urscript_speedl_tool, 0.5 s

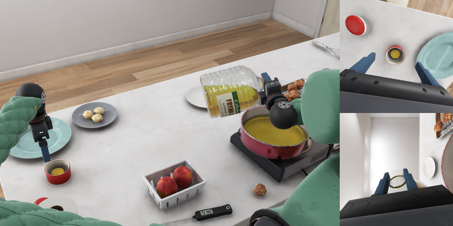R 347 692 1184, -7 -1 100, 23 97 2, 38. L -425 856 1002, 0 100 0, -46 0 89, 110. Camera 1923, 1 58 82, 100 -1 0

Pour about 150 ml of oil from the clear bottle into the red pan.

speedl(in_tool([0.020, 0.048, 0.000, 0.00, 0.01, 0.23]), a=5) # right
rq_move(255) # right
speedl(in_tool([-0.001, 0.000, 0.000, 0.00, 0.00, 0.00]), a=5) # left
rq_move(0) # left
